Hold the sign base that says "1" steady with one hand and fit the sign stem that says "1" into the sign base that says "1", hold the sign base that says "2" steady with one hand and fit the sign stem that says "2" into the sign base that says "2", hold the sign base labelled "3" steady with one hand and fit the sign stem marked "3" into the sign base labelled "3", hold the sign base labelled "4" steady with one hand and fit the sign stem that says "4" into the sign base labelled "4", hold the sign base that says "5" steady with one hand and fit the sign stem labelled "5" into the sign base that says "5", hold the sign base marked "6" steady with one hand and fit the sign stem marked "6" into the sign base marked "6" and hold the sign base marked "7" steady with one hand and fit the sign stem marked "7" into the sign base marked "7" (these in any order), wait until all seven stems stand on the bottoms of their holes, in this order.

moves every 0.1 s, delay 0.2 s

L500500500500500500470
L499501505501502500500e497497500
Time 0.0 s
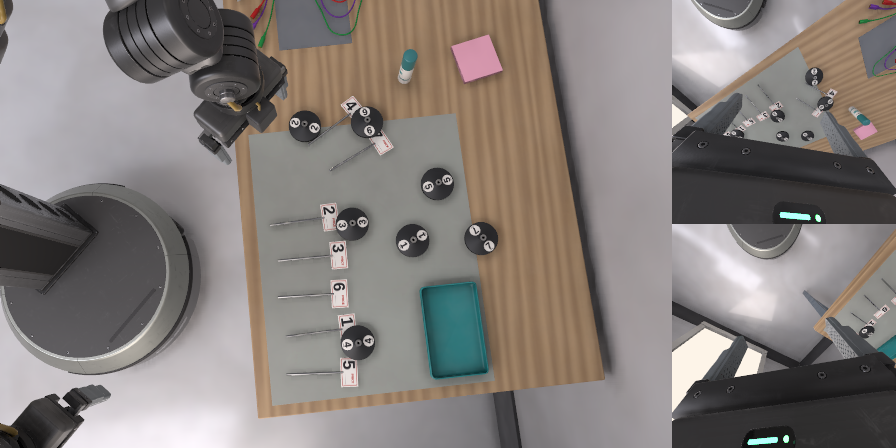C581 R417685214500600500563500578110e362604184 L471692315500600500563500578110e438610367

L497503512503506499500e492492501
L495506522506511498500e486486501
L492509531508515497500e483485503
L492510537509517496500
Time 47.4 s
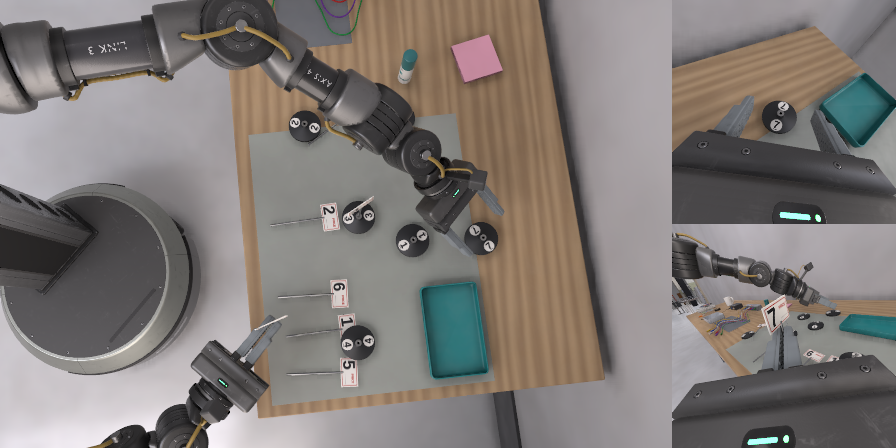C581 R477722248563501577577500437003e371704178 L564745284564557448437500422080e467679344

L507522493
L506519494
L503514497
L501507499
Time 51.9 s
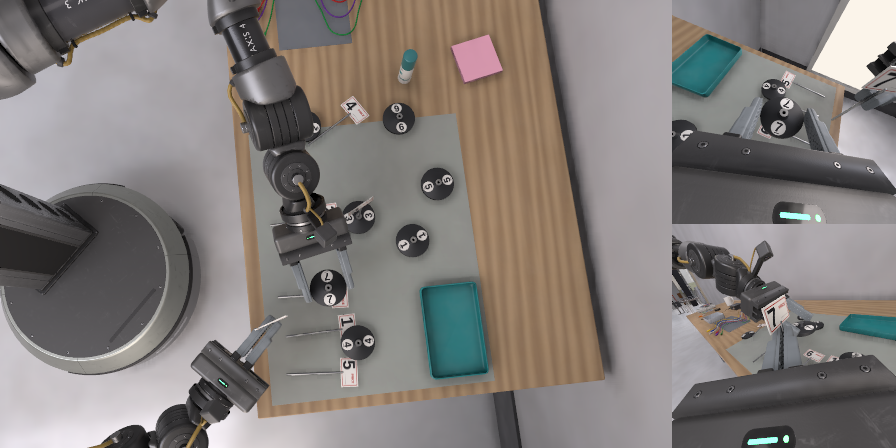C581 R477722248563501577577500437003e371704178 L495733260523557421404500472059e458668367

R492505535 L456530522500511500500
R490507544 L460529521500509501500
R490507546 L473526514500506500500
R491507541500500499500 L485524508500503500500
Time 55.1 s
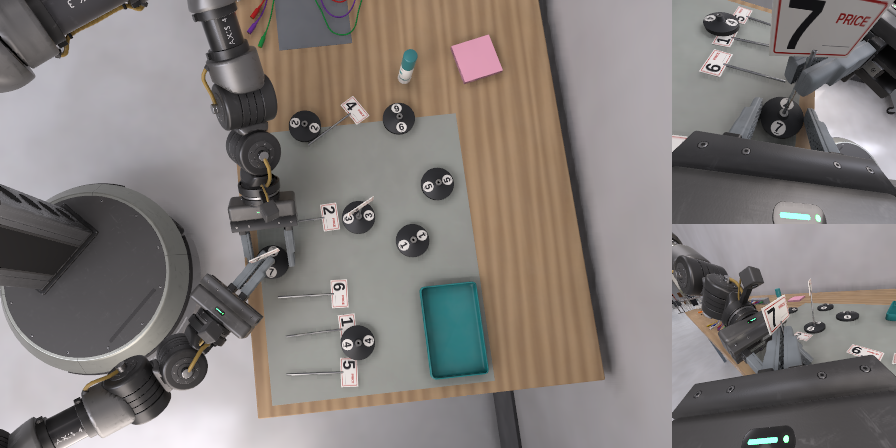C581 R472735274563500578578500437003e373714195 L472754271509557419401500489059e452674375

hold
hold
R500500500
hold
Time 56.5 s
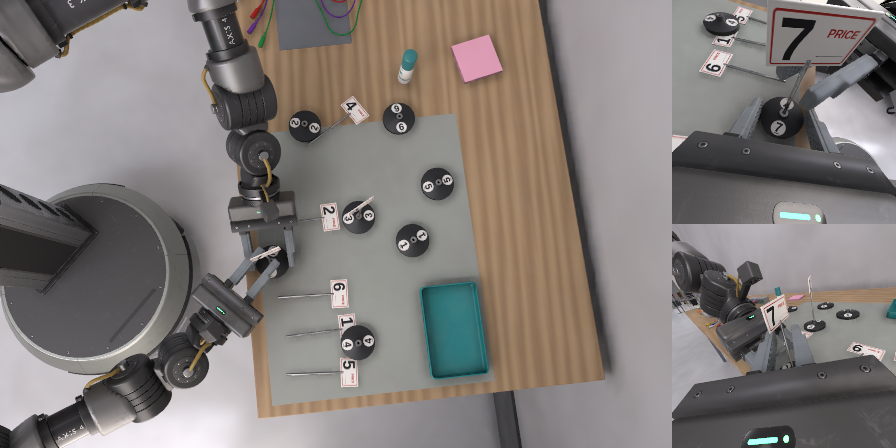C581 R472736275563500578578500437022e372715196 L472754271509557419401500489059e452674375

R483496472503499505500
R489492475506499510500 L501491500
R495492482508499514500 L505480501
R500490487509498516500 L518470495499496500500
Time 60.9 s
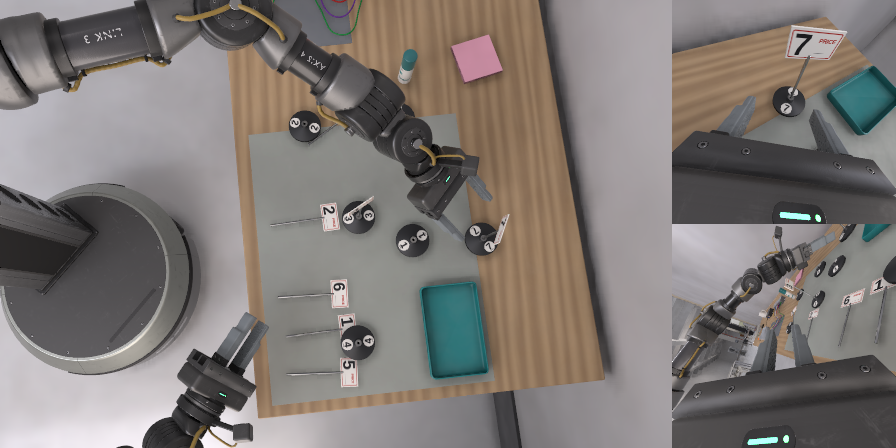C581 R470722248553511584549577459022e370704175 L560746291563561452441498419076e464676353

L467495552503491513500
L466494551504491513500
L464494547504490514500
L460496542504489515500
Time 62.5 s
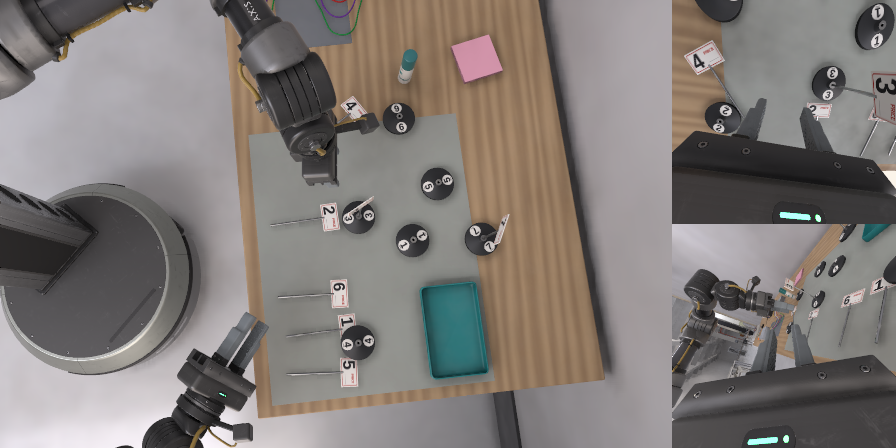C581 R470722248553511584549577459022e370703175 L497743311517598494501494400041e459663367

L472507467503493509500e514483462
L481511479502496506500e509492472
L491511491
hold
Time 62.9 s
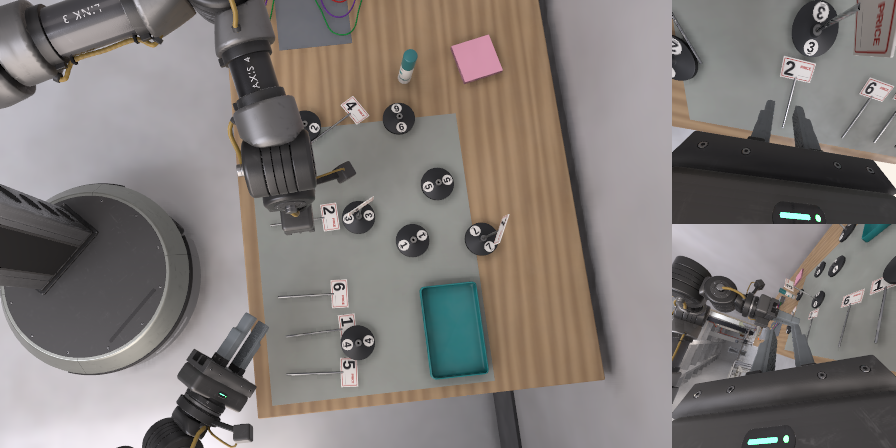C581 R470722248553511584549577459022e370703175 L484745294503600500513499401026e467656349

hold
hold
hold
L492507499500500500494
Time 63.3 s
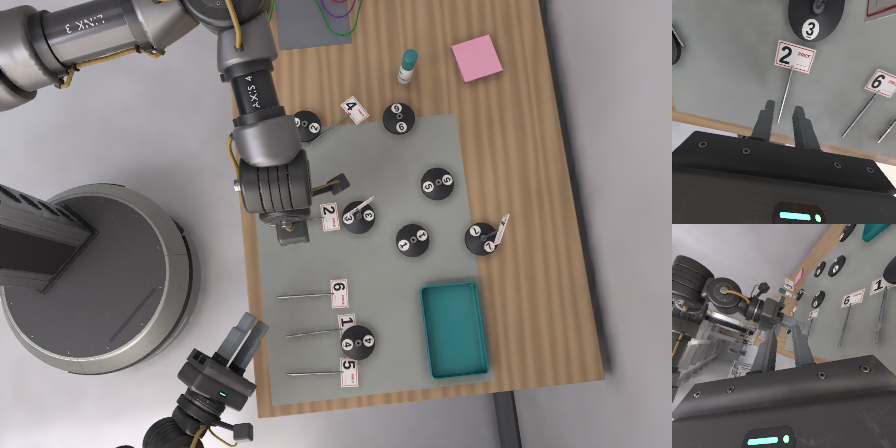C581 R470722248553511584549577459022e370703175 L482748291500600500515500401026e468656345

L485514499500500500492
L483520499
L489518498499501500500
L494514499
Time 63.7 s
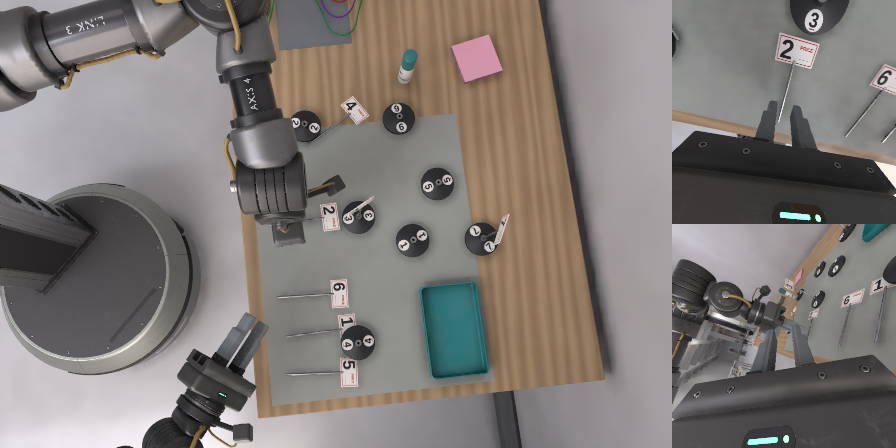C581 R470722248553511584549577459022e370703175 L479750291500600500515500401018e468658345

L498509500
hold
hold
L500501500500500500482
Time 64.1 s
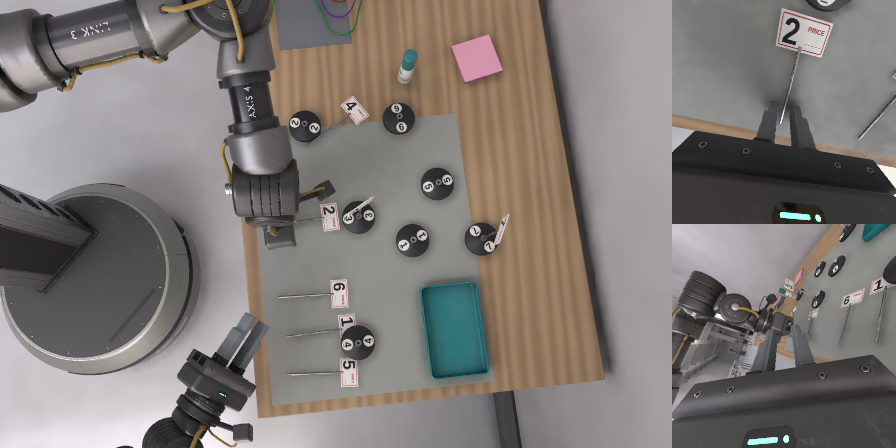C581 R470722248553511584549577459022e370703175 L476756291500600500514500401018e468661345

hold
hold
hold
hold
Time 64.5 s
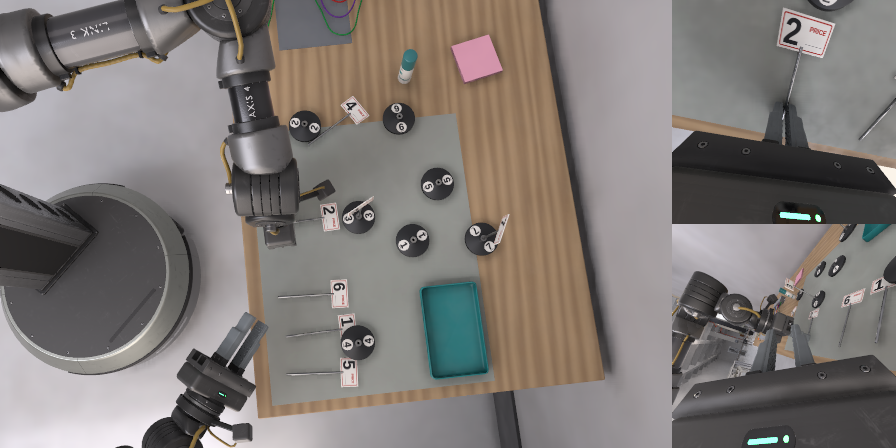C581 R470722248553511584549576459022e370703175 L476756291500600500514500401004e468661345

hold
L499489497
L498478495499501499500
L498475492496505496500
L497481490492509493500
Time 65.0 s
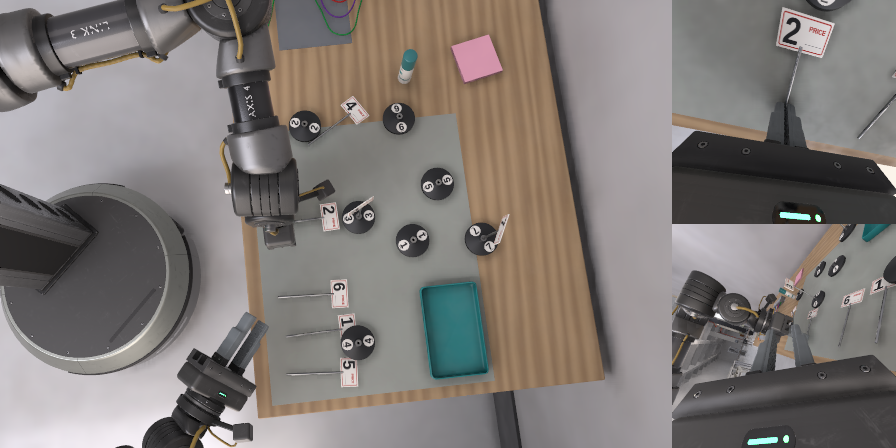C581 R470722248553511584549577459022e370703175 L476754290500600499514499401003e468661345

L497487488489512491500
L496489486488513490500
L496490484487514490500
L495490483487514490500
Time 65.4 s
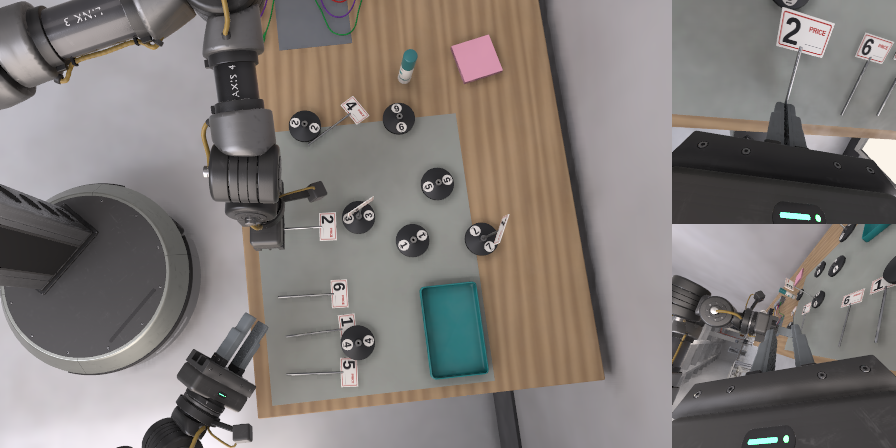C581 R470722248553511584549577459022e370703175 L475747286509599488501488401003e466658350

L495490483487514490500
L495489484488513490500
L495489484488513490500
L495489483487514490500
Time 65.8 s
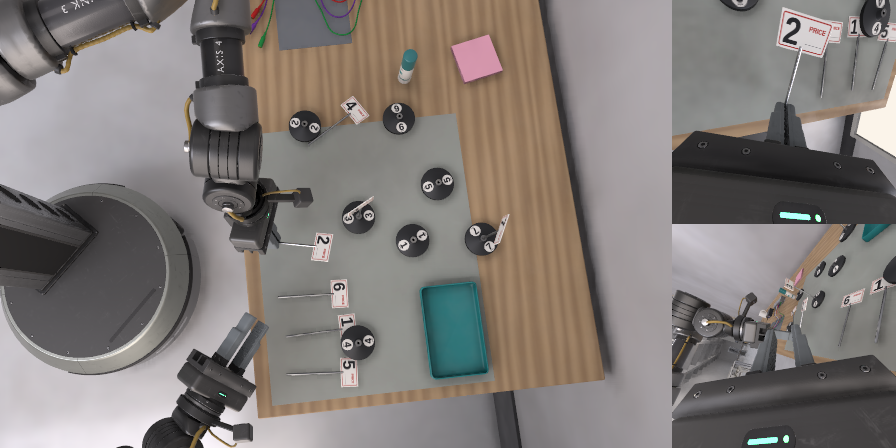C581 R470722248553511584549577459022e370703175 L473743280518594470480473406003e463660358

L494489483487514490500
L494488484487514490500
L494488484487514490500
L494488484487514490500
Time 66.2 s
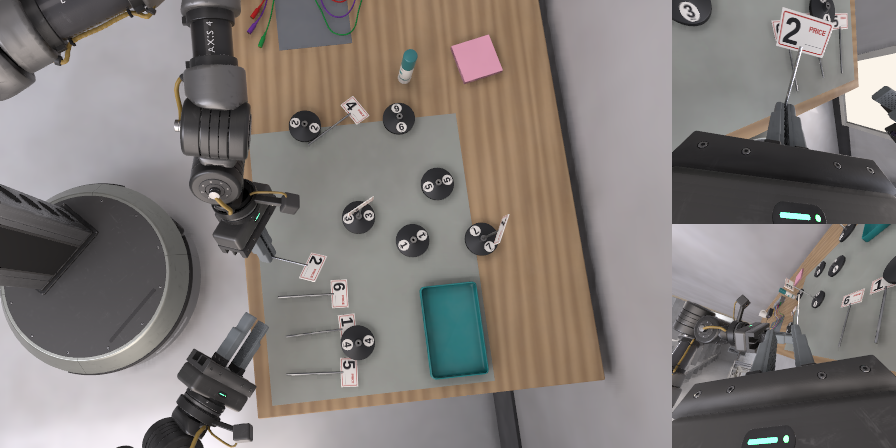C581 R470722248553511584549577459022e370703175 L471739273523584451459463417003e459663366

L493489484488513491500
R500500501500500500497 L493489485488512491500
R504501508 L494491488490510493500
R509502516 L496493491492508494500
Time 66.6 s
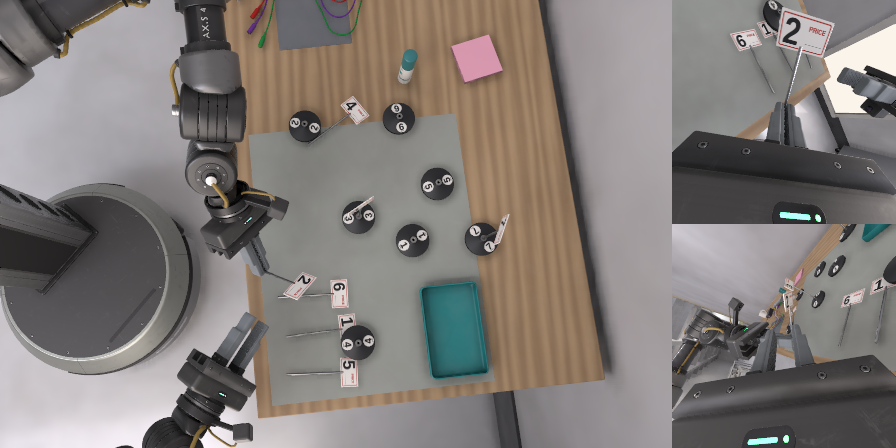C581 R470722248553511584549577459022e370703175 L469735267523572435440458432003e455666373

R514503523 L498496495
R516503525
R515503523
R512502518
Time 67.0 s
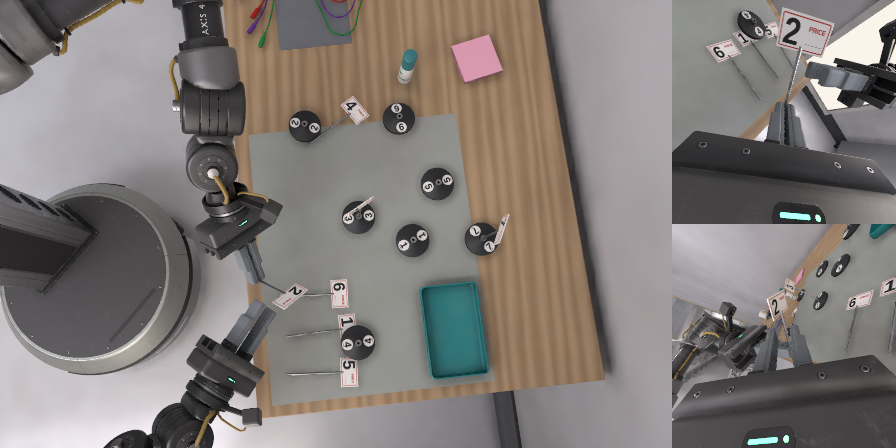C581 R473723253553511584549577459019e373703180 L468732264522564427431457442003e453667375

R507501510
R502500504
hold
R499500500500500500481
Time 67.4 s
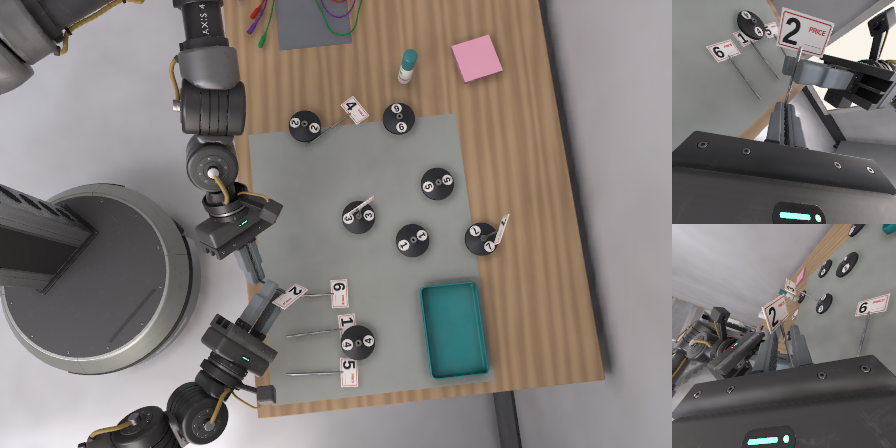C581 R478724261553511584549577459019e378701189 L468732264521564426431456442003e453667375

hold
hold
R500499500
hold
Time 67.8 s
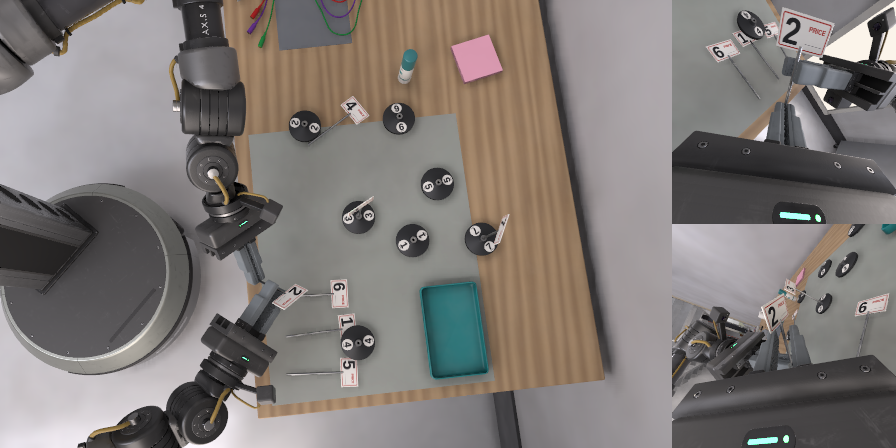C581 R478724261553511584549576459009e378701189 L468732264521564426431456442003e453667375

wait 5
L499501500
hold
hold
L500501501500501500519
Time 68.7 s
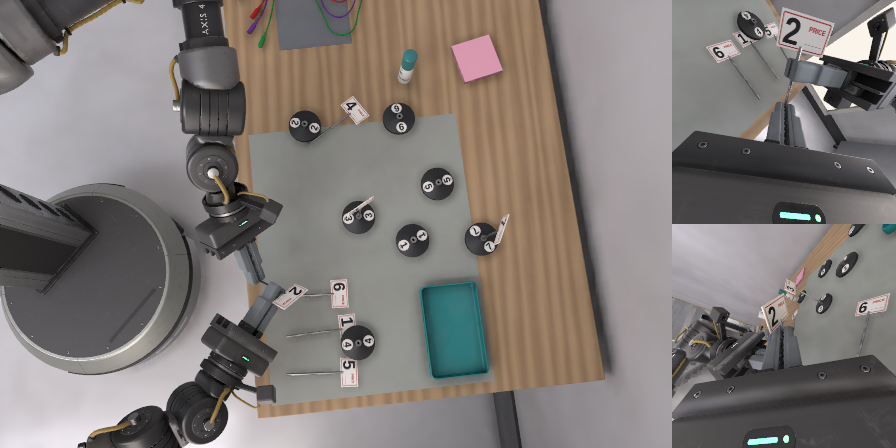C581 R478724261553511584549577459003e378701189 L468732264522564426431456442003e453667375

hold
hold
hold
hold
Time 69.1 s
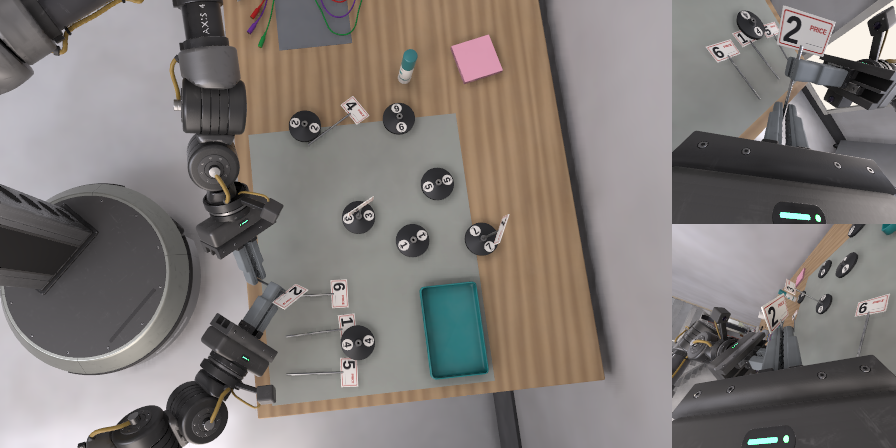C581 R478724261553511584549576459003e378701189 L468732264521564426431456443006e452668376

hold
L498496504
L496489512
L496484524500501499500
L498483536500502497500
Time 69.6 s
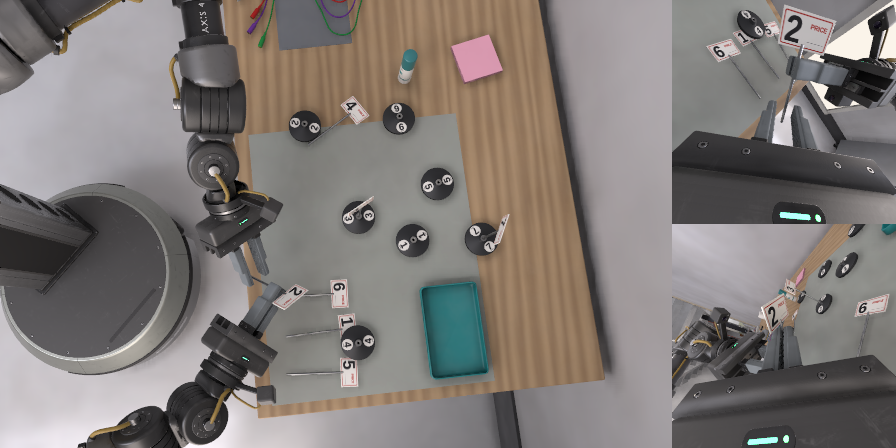C581 R478724261553511584549577459003e378701189 L467732265521564426431456442022e452667376

R499500499499501499500 L503490546501505494540
R500500497497501496500 L509501550501508492540e455501539
R500500495495501491500 L514509551501510490540e457503534
R500499493493501487500 L516513551500510489540e460505528
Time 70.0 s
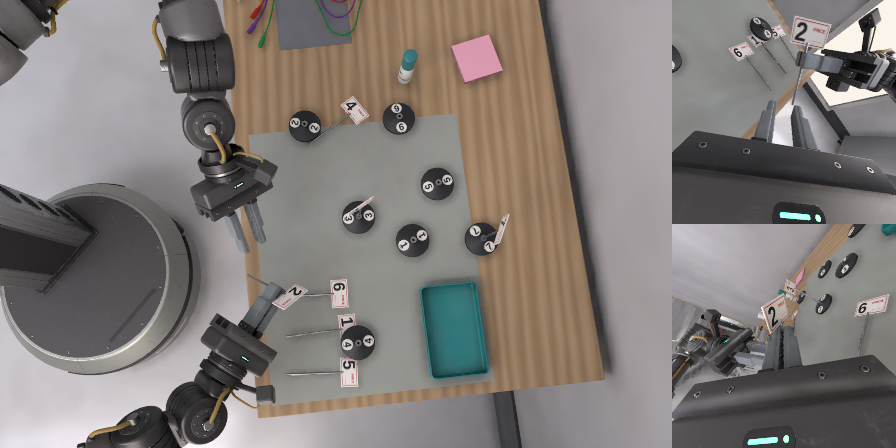C581 R478724261554512584550576458003e378701189 L467727280521564426426461445025e441666388

R500499491492501485500 L516513551500510489533
R499499490491501484500 L516513552501510489500
R499499490490501483500 L516513552501510489500
R499499490490501483500 L516513552501510489500
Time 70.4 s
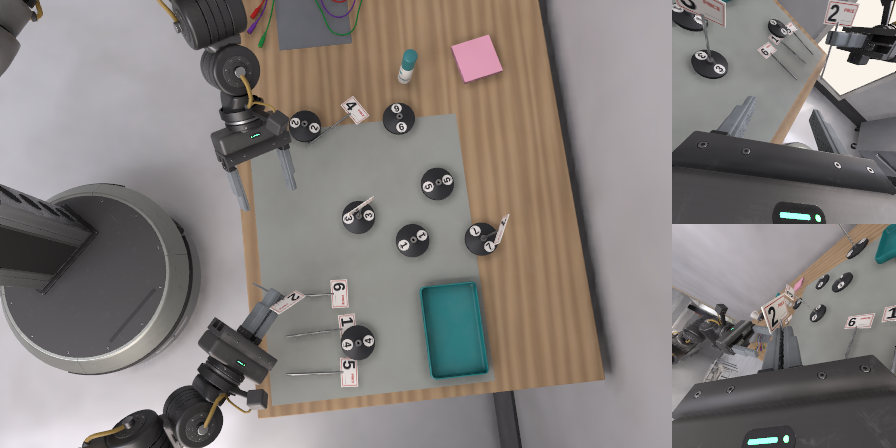C581 R478724258556510582561562451003e376702186 L473732300520561423414472456080e425667400

R499499491491501483500 L516513551501510490500
R499499490491501483500 L516513551501510490500e491500504
R499499490491501483500 L516513550501510489500
R500498490491501484500 L515513549500510489500
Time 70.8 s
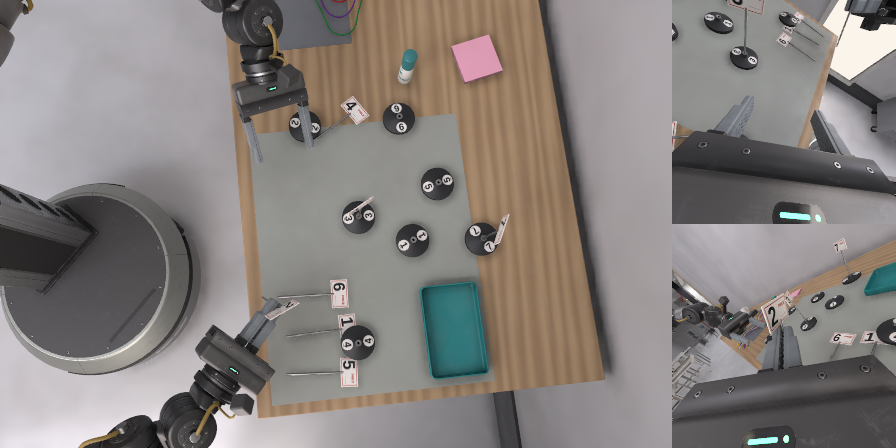C581 R477723255559508580571542444003e375702182 L478736318518559422407484467080e417665404

R499499491491501484500 L513514539500508491500
R499499491491502484500 L509517522501505495500
R499500493493501486500 L505515506501502498500
R499499494495501489500 L501509499
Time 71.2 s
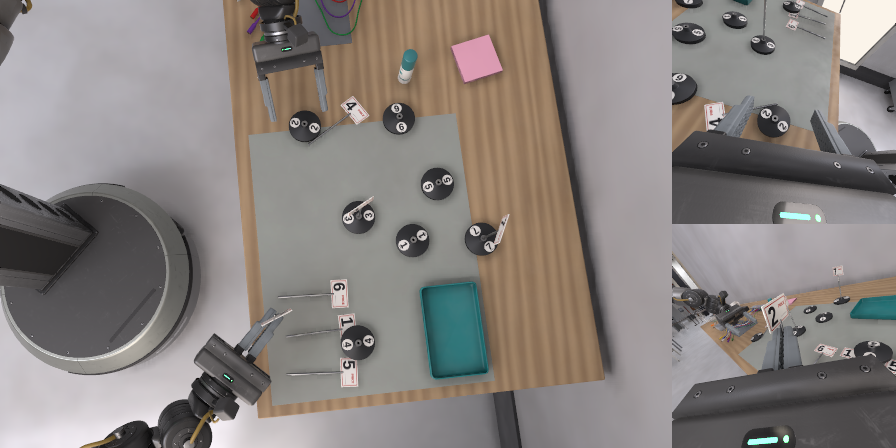C581 R477723251562504579577518439003e373703180 L484741337516557419402498479080e417665404

R499499495497500493500
R499499498 L499499499500500499500
L500499500
hold
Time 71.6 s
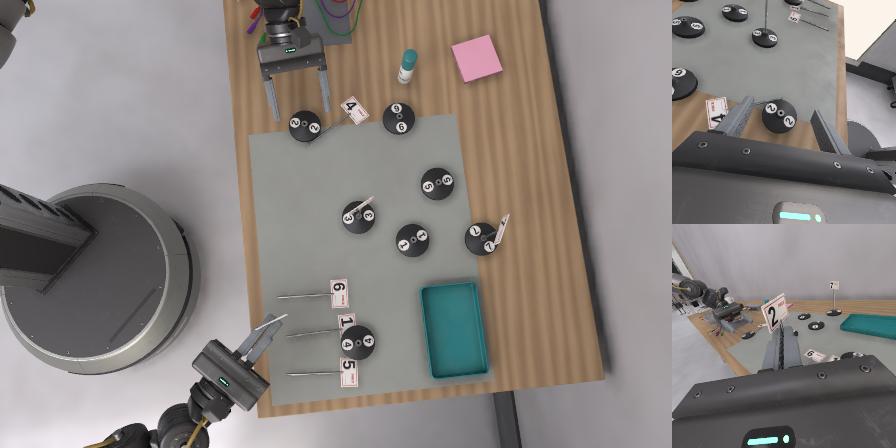C581 R477723249563500578578501437003e372704178 L485745338515558420402500481080e419666403

hold
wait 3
R499499500
L500499499
hold
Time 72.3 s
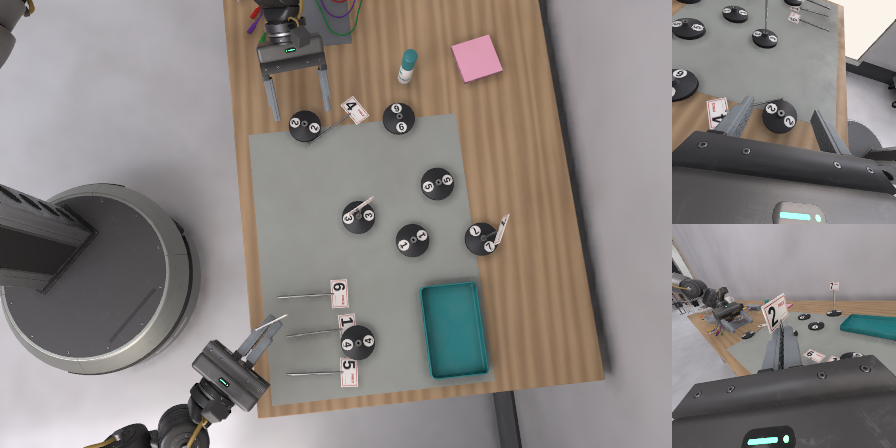C581 R477723248563500578578500437003e372704178 L485745338516557420402500481080e419666403

hold
L499500500
L500501499500500500496
L500508496
L502515492
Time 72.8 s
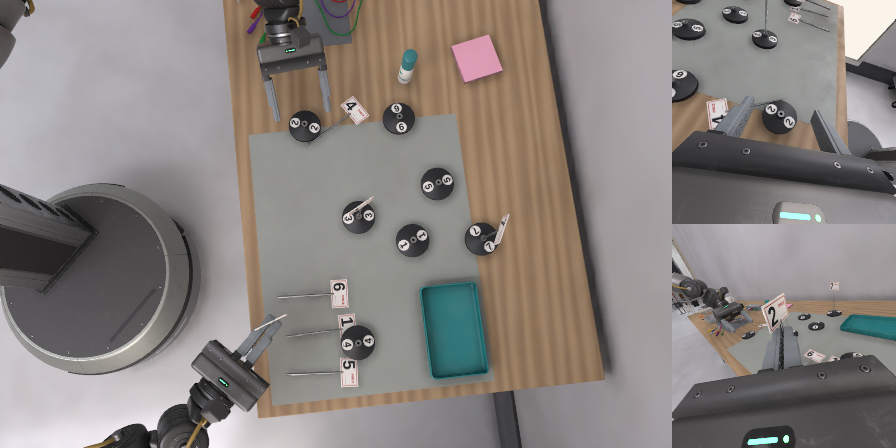C581 R477722248563500578578500437003e372704178 L485745338516557420402500481080e419666403

L502519491
L502518493
L500513496
L499507498
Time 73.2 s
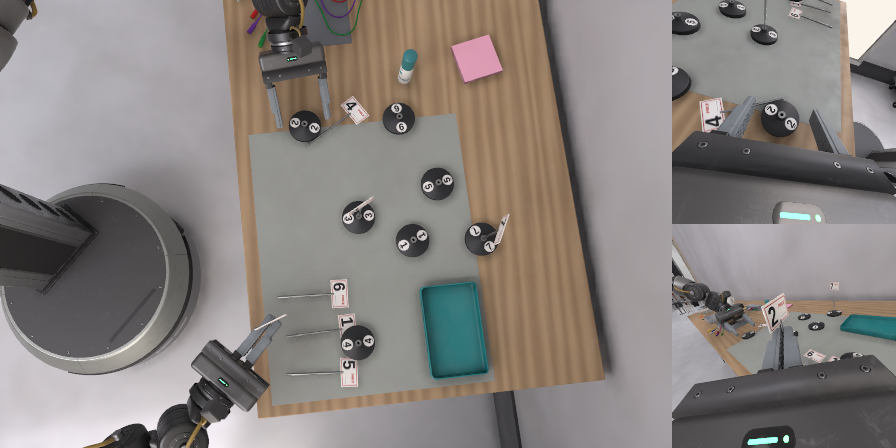C581 R477722248563500578578500437003e372704178 L486749336515557420402500481076e423667401

hold
L500501500
hold
L500500500500500500460
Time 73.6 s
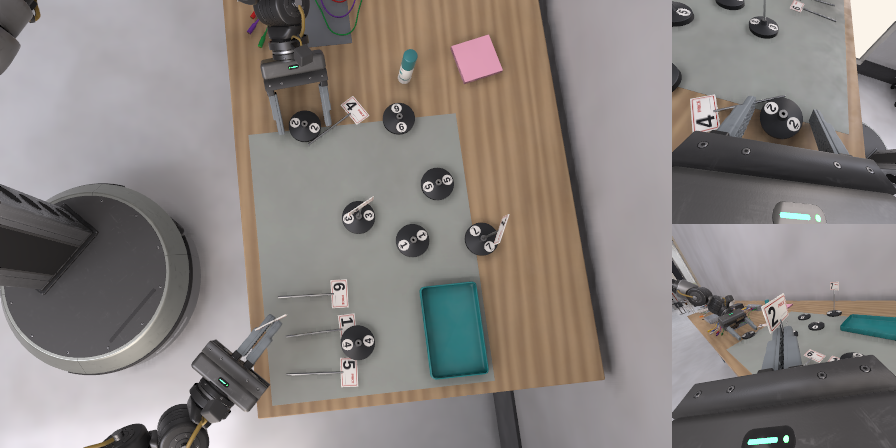C581 R477722248563500578578500437003e372704178 L486753334516557420402500481076e425668399

L500499500500500500460
L499499500500500500460
L499500500500500500460
L500500500500500500490
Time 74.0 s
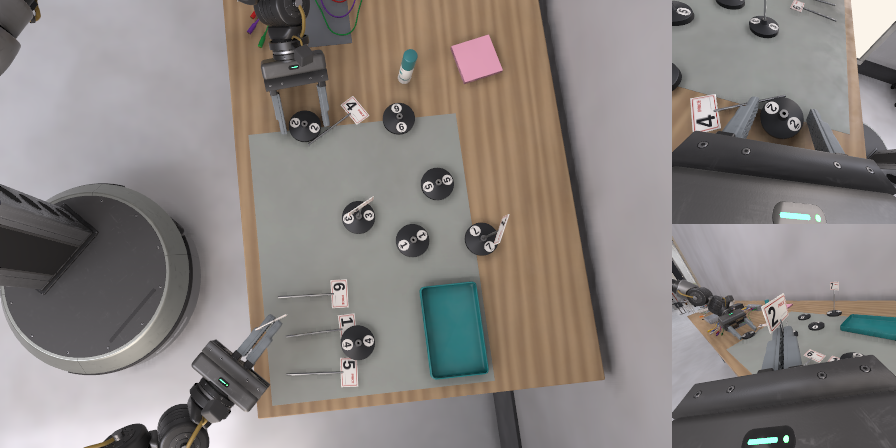C581 R477722248563500578578500437003e372704178 L486753335516557420402500481061e425668399

L500500500500500500490
L500500500500500500490
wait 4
L499490497
L498481492500501500500e490499506
L494481476500504500500
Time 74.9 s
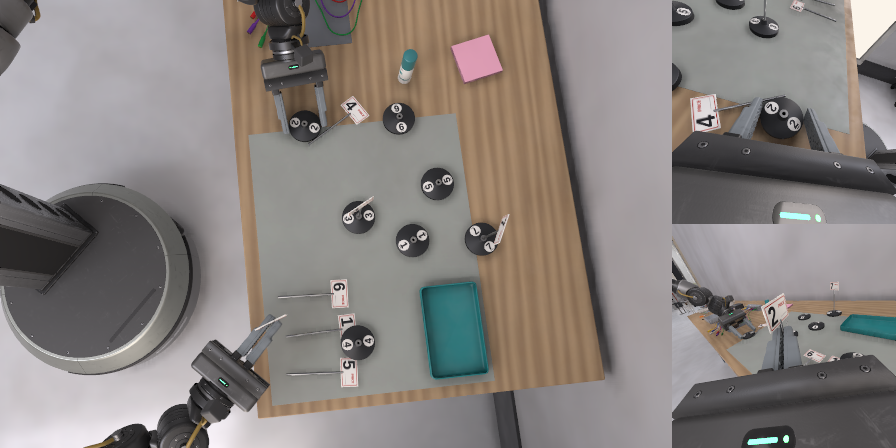C581 R477722248563500578578500437003e372704178 L486753335515557420402500481059e425668399

L489488460500507500500
L487495449500508500500
L487499446500508500500
L487500447499508500500
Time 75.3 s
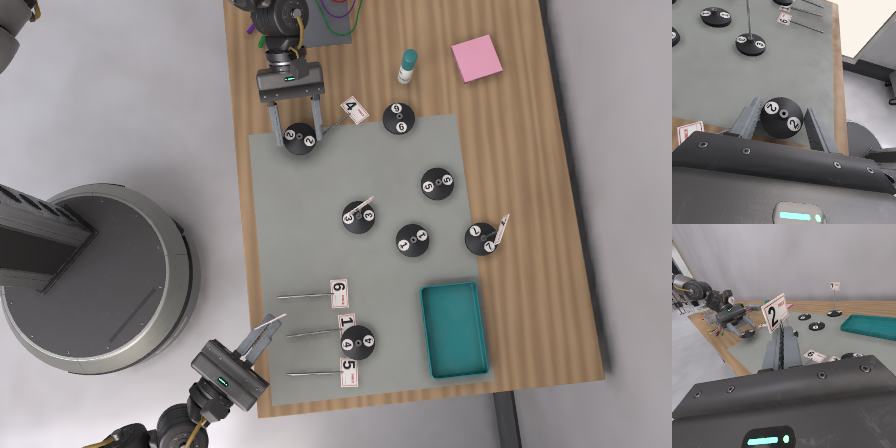C581 R477722249563500578578500437003e372704178 L484748324511558419401500487059e425667400

L486500447499509500500
L486499447500509500500
R499500501 L486499446500509500500
R498502509 L486499447500508500500
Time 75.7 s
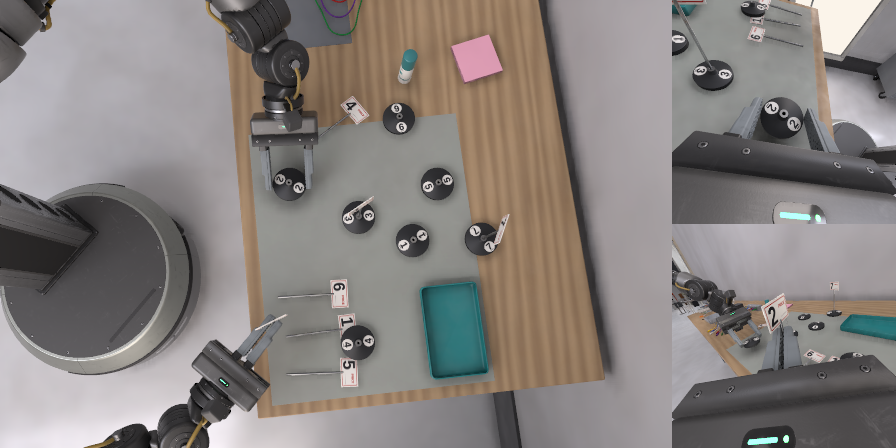C581 R477722249563500578578500437003e372704178 L479748303501557418400500498059e435668393

R495503521 L486500447500508500500
R492505536 L487501450500508500500
R490506545 L488503455500508500500
R490507547 L492508469
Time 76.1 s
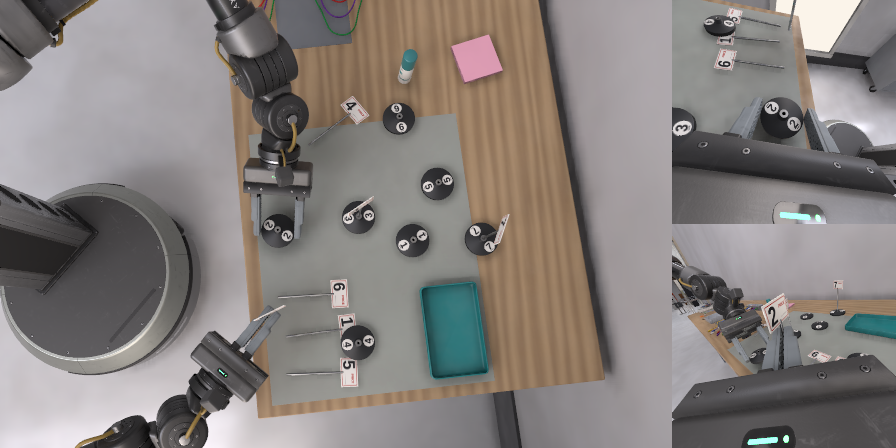C581 R476723253563500578578500437003e372705179 L474748282492558419400500510059e447669382

R492507541499501500500 L496514484500502500500
R494509531 L499514496
R497510520 L500508500
R500512510
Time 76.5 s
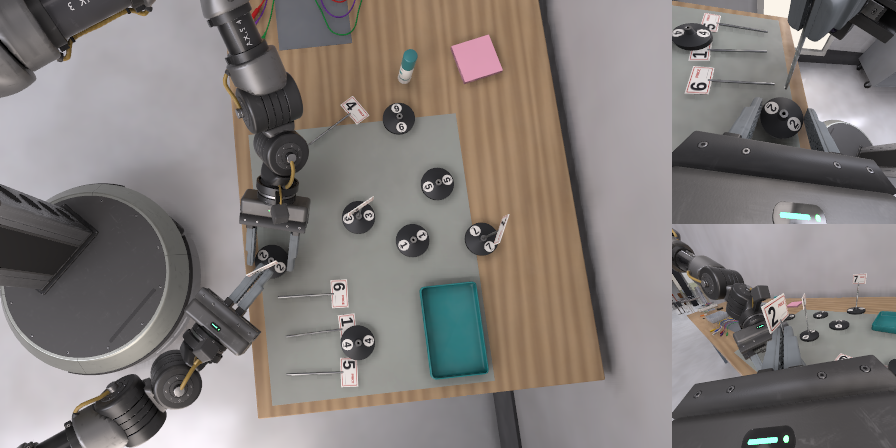C581 R473726268563500578578500437003e373709186 L471751271487558419401500516059e455671372

R501512505 L500500500500500500500
R501509502
hold
hold
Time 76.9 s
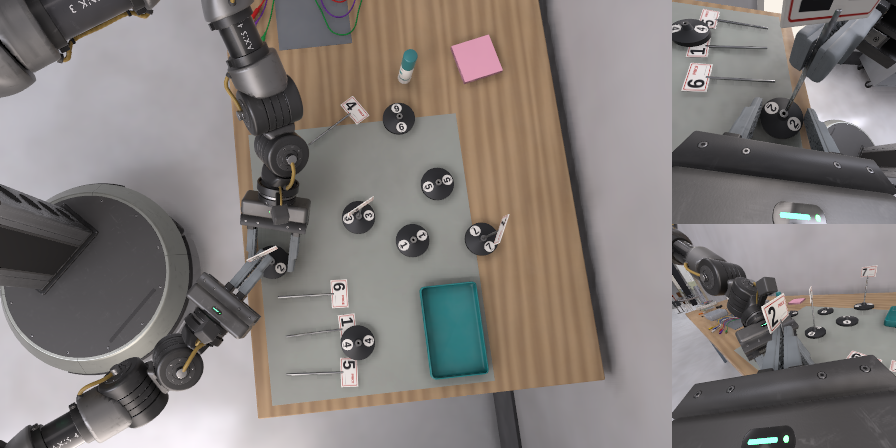C581 R472730274563501577577500437003e373711192 L471753271487557419401500516059e455672371

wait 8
R500500500
R500501500
R500502500
R500504500
R500505500
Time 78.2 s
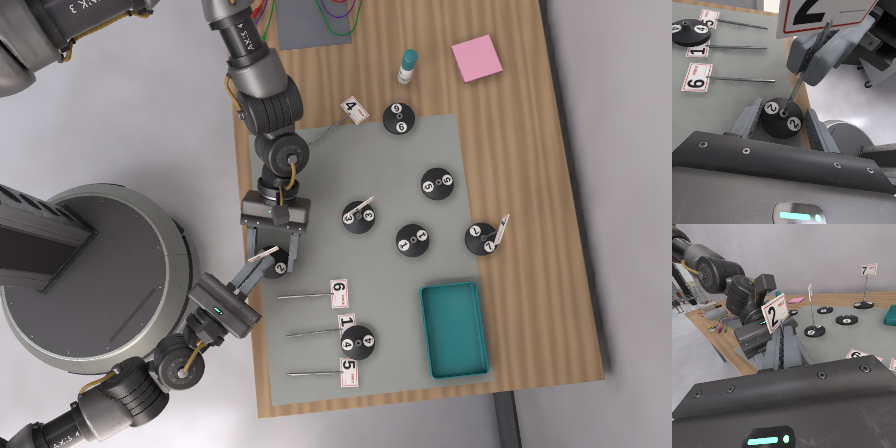C581 R473731274563501577577500437003e373712192 L471753271487557419401500516059e455672371

R500506500
R500506500
R500506500
R500505500
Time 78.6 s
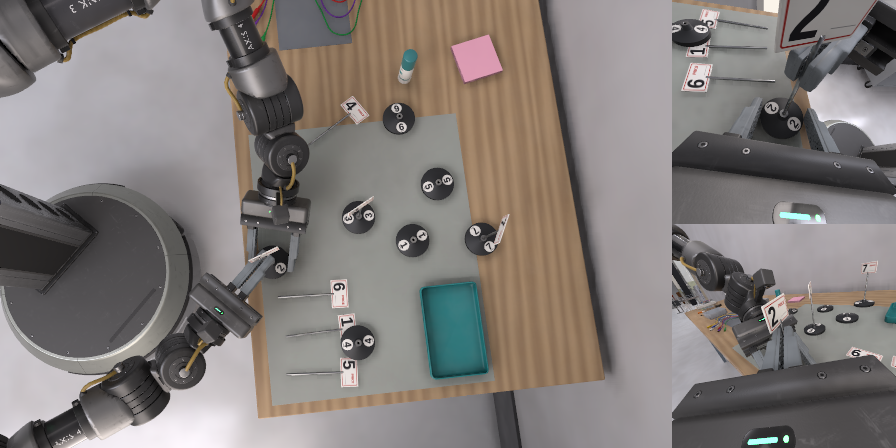C581 R473733274563501577577500437003e373712193 L471753271487557419401500516059e455672371

R500505500
R500506500
R500505500
R500504500
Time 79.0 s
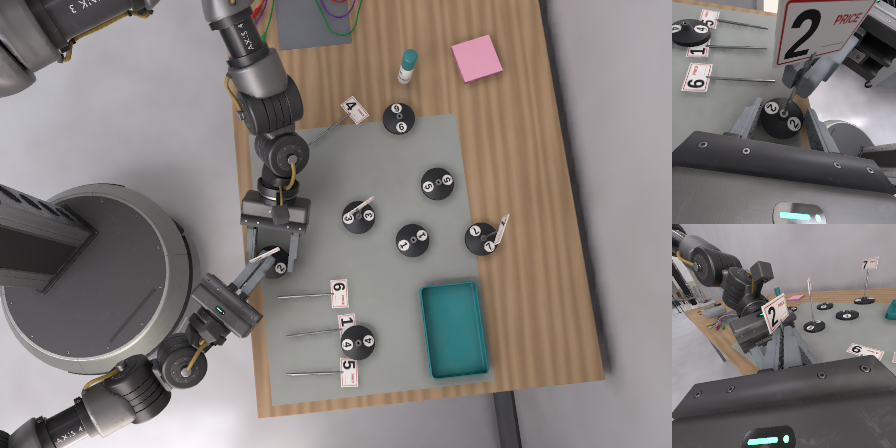C581 R473735275563501577577500437003e373713195 L471753271487557419401500516059e455672371

hold
hold
R500500500
hold
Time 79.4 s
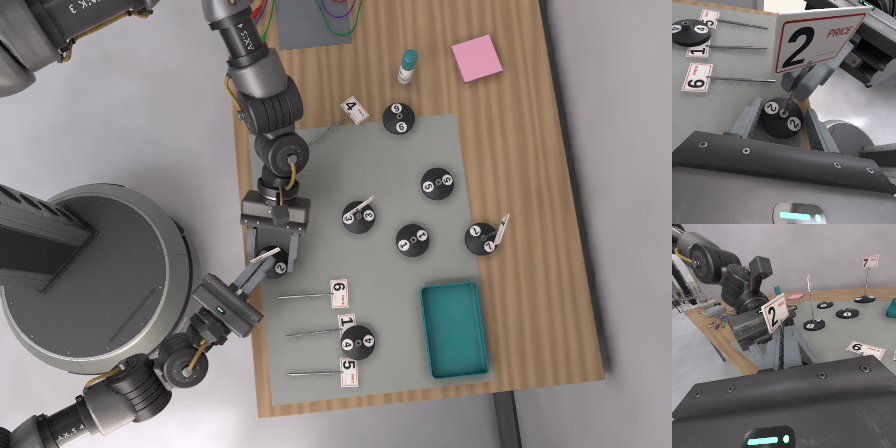C581 R473737275563500577577500437003e373714196 L471753271487557419401500516059e455672371

hold
hold
R500500500500500500519
hold
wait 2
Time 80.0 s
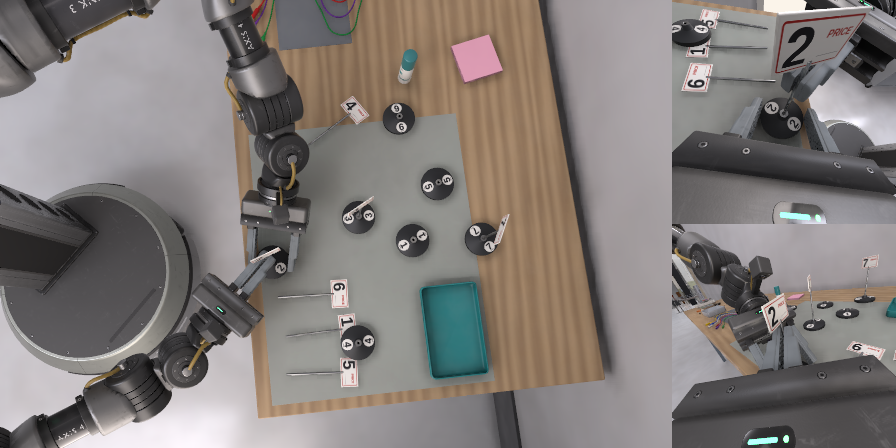C581 R473737275563501577577500437004e373714195 L471753271487557419401500516059e455672371

R499500499
R494500492
R487501483
R482500472503500501500
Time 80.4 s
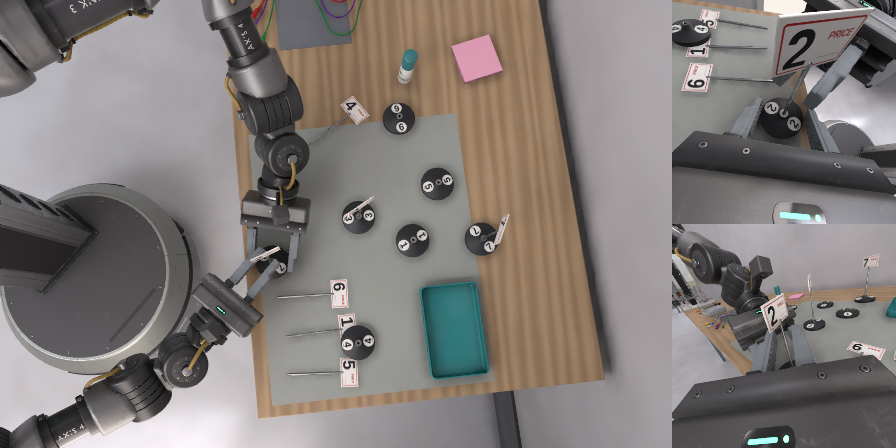C581 R472737275563501577577500437022e373714195 L471753271487557419401500516059e455672371

R481497464506501503500
R488494461510502506500 L500493504
R496492462513503508500 L501484512500499500500
R501491464516503510500 L503481527499496500500
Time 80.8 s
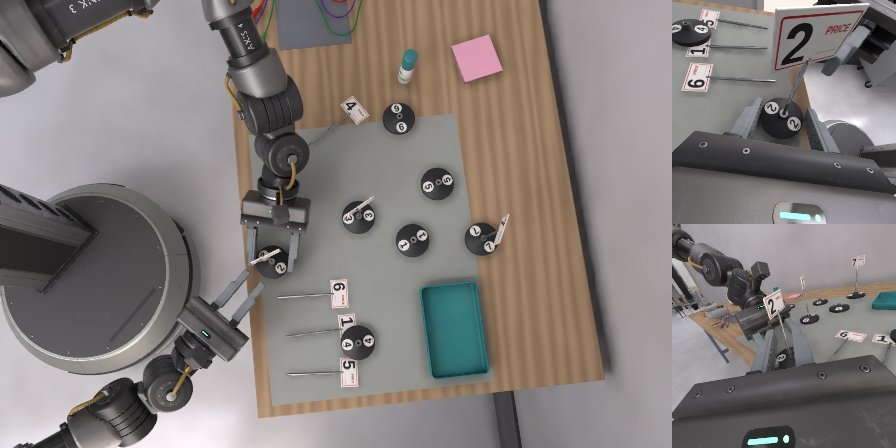C581 R466736263564499577576505436022e368716184 L471753271487557419401500516059e455672371

R502491464517503510500 L504488543500493500500
R503490463517503510500 L505495555500491500500
R503491463517503510500 L506498558500490500500
R503491462516504510500 L506499559499490500500
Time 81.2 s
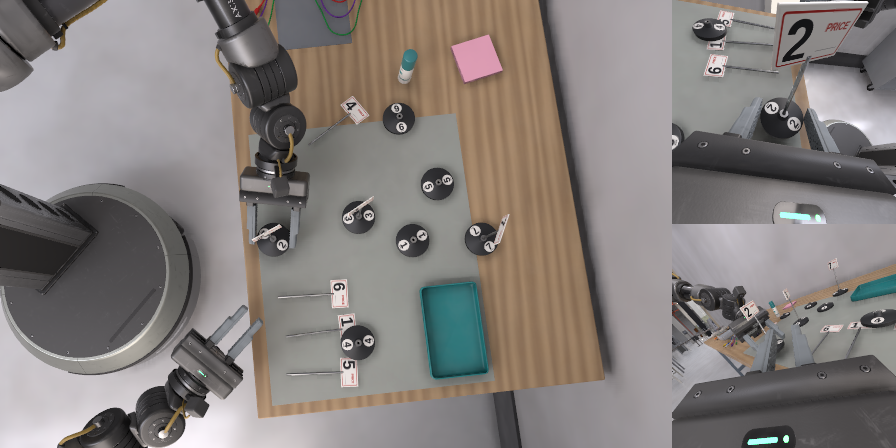C581 R467733249568492573572529436022e362719177 L473748283492558419400500509059e448670380

R503492464515504509500 L506499557500490500500
R502493470513503508500 L506499557500490500500
R502495478510502506500 L507499558500490500500e464495523
R501497487506501503500 L506501556500490500500e467497521
